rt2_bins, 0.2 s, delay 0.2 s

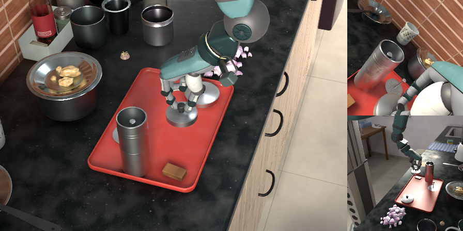R 438 3 131, 0 0 -100, 100 -3 0, 3, tips 15 34 124, 16 59 125, 7 45 63. Camera 208 792 894, 21 -69 -69, -96 -27 -3

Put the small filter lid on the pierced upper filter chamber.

0 148 146 148 128 129 139 255 128 128 128 128 128 128 128 128 128
